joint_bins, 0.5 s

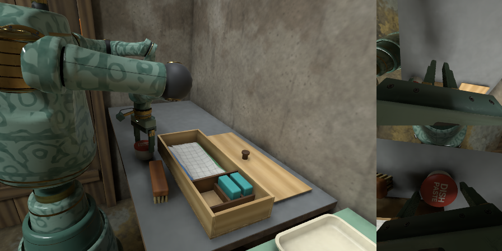R joints 90 1 -111 104 101 -85 107, 325 47 851, 0 0 -100, -41 91 0, 93. L joints 84 67 -77 126 123 -114 10, 391 290 986, 1 0 -100, 100 8 1, 16. Torso joints 328. Base. Camera 242 -729 1263, 30 87 -39, 95 -31 3

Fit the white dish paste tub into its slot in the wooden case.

128 128 128 128 129 128 128 187 128 128 128 128 128 128 128 38 128 128 128 128
